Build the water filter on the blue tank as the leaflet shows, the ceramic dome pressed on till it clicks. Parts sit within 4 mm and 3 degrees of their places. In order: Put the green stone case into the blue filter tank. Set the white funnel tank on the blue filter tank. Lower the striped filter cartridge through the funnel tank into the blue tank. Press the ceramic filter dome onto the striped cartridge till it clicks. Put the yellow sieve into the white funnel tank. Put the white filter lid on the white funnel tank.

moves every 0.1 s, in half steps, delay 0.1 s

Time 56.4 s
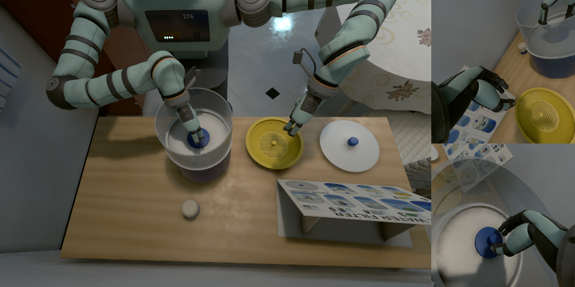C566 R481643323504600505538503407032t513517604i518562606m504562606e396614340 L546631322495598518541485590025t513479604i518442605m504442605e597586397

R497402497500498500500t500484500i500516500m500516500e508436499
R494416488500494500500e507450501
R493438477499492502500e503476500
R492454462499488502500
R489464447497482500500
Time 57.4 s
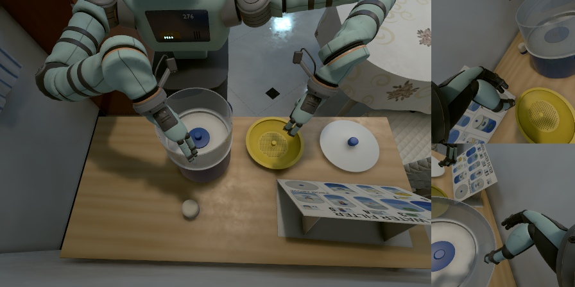C566 R476615299501600504561503421071t513498604i518581606m503581606e400605339 L546631322495598518541485590025t513479604i518442605m504442605e597586397

R484540431494478501500
R488556442494482501500
R490574451497484500500
R491588460497486500500
R491596467496488499500
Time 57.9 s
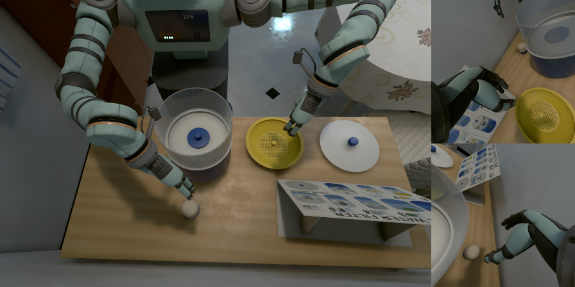C566 R473626281500600502575501434071t513498604i518581606m503581606e405614339 L546631322495598518541485590025t513479604i518442605m504442605e597586398

R492600475497492500500
R494600485497496500500
R498598493498498499500
R498598499
R499584502
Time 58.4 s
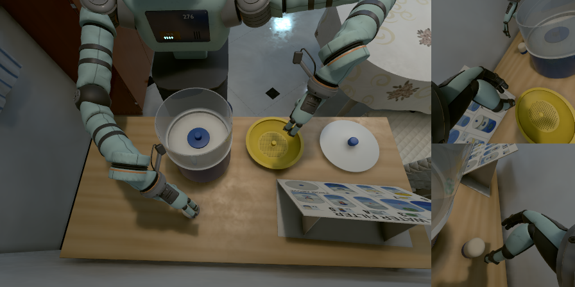C566 R472657273500600501580500440071t513498604i518581606m503581606e408628342 L546631322495598518541485590025t513479604i518442605m504442605e597586398

R497560503
R497534503
R497514503
hold
R497496503
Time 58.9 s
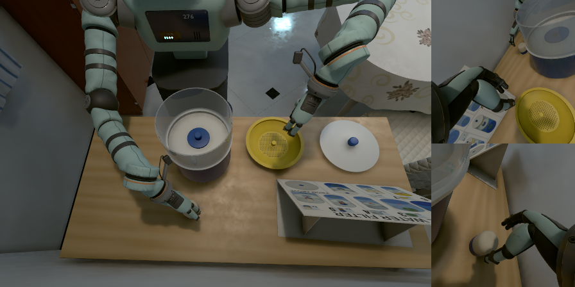C566 R472672273500600501580500440071t513498604i518581606m503581606e409635344 L546631322495598518541485590025t513479604i518442605m504442605e597586398

hold
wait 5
R500510503499498502500
R502528501
R500542503
R499548504t500503500i500499500m500498500
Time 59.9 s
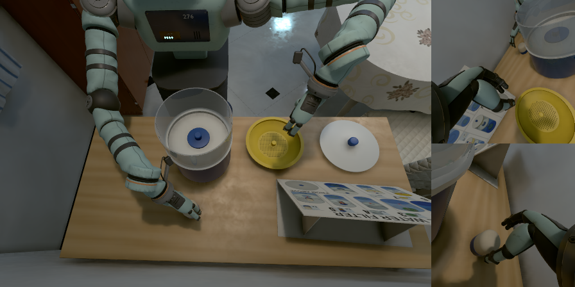C566 R472676273499600500581500441071t513498604i518581606m503581606e410636345 L546631322495598518541485590025t513479604i518442605m504442605e597586398

R497542503t500505500i500497500m500496500
R497528503t500505500m500496500
R499514504t499505500i500497500m500496500
Rt499505500i500497500m500496500
Rt500505500m500495500
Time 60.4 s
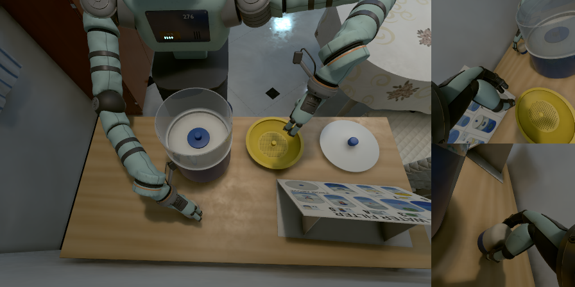C566 R472686273500600500581500441062t513503605i518578606m504577606e412640346 L546631322495598518541485590025t513479604i518442605m504442605e597586398

Rt500504500i500497500m500495500
Rt500504500m500495500
Rt500504500i500498500m500495500
Rt500499500i500497500m500495500
Rm500500499
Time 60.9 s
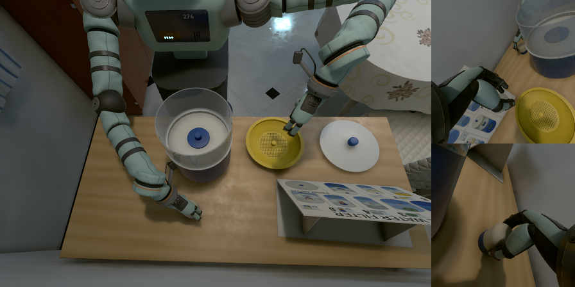C566 R472686273500600500581500441051t513508605i518574606m504570606e412640346 L546631322495598518541485590025t513479604i518442605m504442605e597586398

Ri500497499
Ri500497500
Ri500496500
Ri500495500
Rt500507500i500496500m500498500
Rt501521497i499489498m500493499
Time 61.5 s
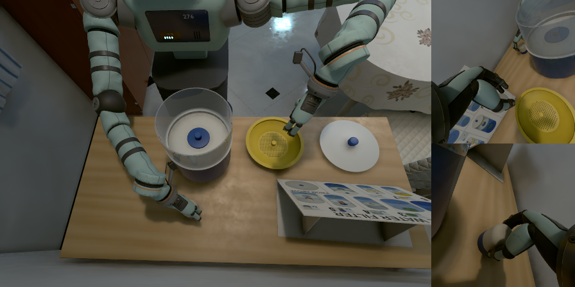C566 R472686273500600500581500441051t513506605i518569606m504570605e412640346 L546631322495598518541485590025t513479604i518442605m504442605e597586398

Rt503534492i499481496m500489498
Rt503535491i499478495m500489498
Rt503536490i499475494m500487497
hold
R497492503m501487497
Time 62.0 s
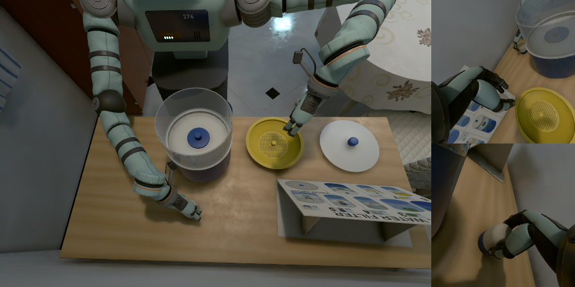C566 R472686273499600500581500441046t513510605i517568605m503568605e412640346 L546631322495598518541485590025t513479604i518442605m504442605e597586398

R497472503
R497446503
R497418503
R499396502
R499388504
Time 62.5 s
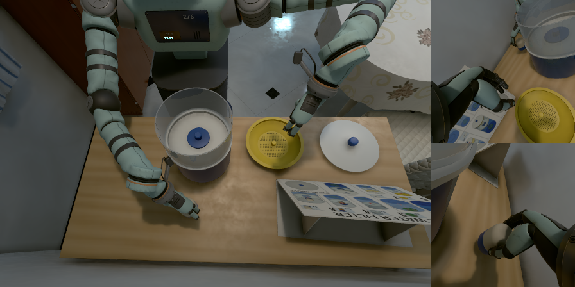C566 R472676273499600500581500441046t513510605i517568605m503568605e410636345 L546631322495598518541485590025t513479604i518442605m504442605e597586398

R499386504
R499388507500498500500
R500388513500496500500
R502388520500496500500
R501390524500494500500
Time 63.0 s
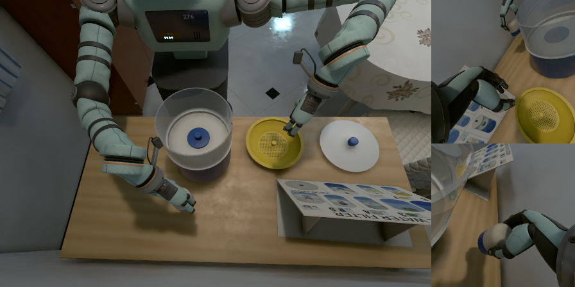C566 R472643275499600500582500442046t513510605i517568605m503568605e408623341 L546631322495598518541485590025t513479604i518442605m504442605e597586398

R501392531501492498500
R502396535501490498500
R503406541500488500500
R505420548500488500500
R505438558500486500500
